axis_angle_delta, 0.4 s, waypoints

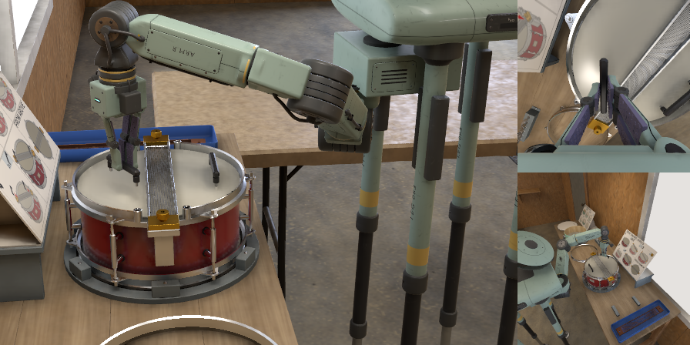R 703 148 1046, 0 0 -100, -90 -44 0, 11. Base. Camera 826 1581 1658, -23 -88 -41, -97 25 1

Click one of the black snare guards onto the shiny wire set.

position: -3.1 6.1 0.1; rotation: 0.01 0.01 1.00 34.2; gripper: 0.6
